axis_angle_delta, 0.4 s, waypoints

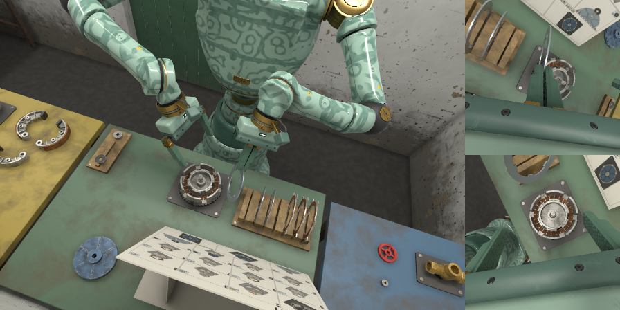R 496 -33 191, 12 46 -88, 97 -25 0, 110. L 504 100 184, 53 -15 -84, 25 -92 32, 2. Base. Camera 884 122 807, -54 -8 -84, -29 95 10

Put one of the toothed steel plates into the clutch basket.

right position: 0.1 0.0 0.0
left position: -2.2 -5.9 -1.5; rotation: -0.79 -0.42 0.45 39.1; gripper: 0.0
base: 0.0 0.0 0.0
